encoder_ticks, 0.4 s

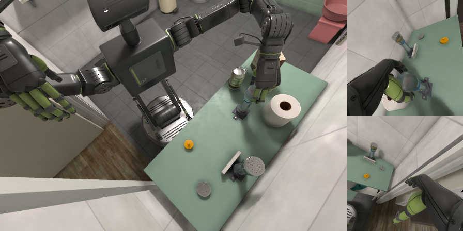R joints 165 50 -92 91 -63 115 -133, 275 -255 451, 0 0 -100, 100 0 0, 96, tips 15 -12 123, 21 106 124, 4 106 125, -13 107 122, -28 104 102. L joints 134 67 -113 103 110 -67 0, 464 284 188, 0 0 -100, -81 58 0, 64, tips 15 -7 125, 24 -86 126, 7 -86 125, -10 -41 63, -22 -40 58. Torso joints 304. Camera 615 -92 743, -40 10 -91, 52 84 -14
3923,2616,996,3086,1326,3360,533,96,15,-12,123,21,106,124,4,106,125,-13,107,122,-28,104,102,3573,2809,766,3221,3303,1284,2043,64,15,-7,125,24,-86,126,7,-86,125,-10,-41,63,-22,-40,58,304

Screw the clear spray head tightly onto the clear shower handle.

3923,2615,997,3082,1325,3361,531,96,15,-12,123,21,106,124,4,106,125,-13,107,122,-28,104,102,3679,2726,670,3341,3046,1178,2741,64,15,-7,125,24,-86,126,7,-86,125,-10,-41,66,-22,-40,58,303
